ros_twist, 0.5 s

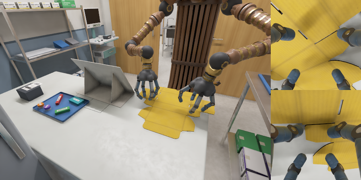R 746 -142 46, 28 13 -95, 66 69 29, 69, tips 0 -46 181, 43 0 179, 0 42 179, -42 0 179. L 725 135 49, 2 -26 -97, -7 96 -26, 110, tips 0 66 179, 65 0 179, 0 -64 178, -64 0 178. Base. Camera 1442 142 549, -76 -40 -52, -45 89 -4

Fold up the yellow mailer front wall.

right_twist: {linear: {x: -0.239, y: 0.077, z: 0.024}, angular: {x: 0.06, y: -0.53, z: -0.02}}
right_gripper: {position: 0.066}
right_thumb: {thumb_x: 0.000, thumb_y: 0.008, thumb_z: -0.004}
right_index: {index_x: 0.000, index_y: 0.000, index_z: 0.000}
right_middle: {middle_x: 0.000, middle_y: 0.000, middle_z: 0.000}
right_ring: {ring_x: 0.000, ring_y: 0.000, ring_z: 0.000}
left_twist: {linear: {x: -0.029, y: -0.143, z: 0.006}, angular: {x: 0.29, y: 0.14, z: 0.86}}
left_gripper: {position: 0.110}
left_thumb: {thumb_x: 0.000, thumb_y: -0.002, thumb_z: -0.001}
left_index: {index_x: 0.000, index_y: 0.000, index_z: 0.000}
left_middle: {middle_x: 0.000, middle_y: 0.000, middle_z: 0.000}
left_ring: {ring_x: 0.000, ring_y: 0.000, ring_z: 0.000}
cmd_vel: {linear: {x: 0.000, y: 0.000}, angular: {z: -0.002}}
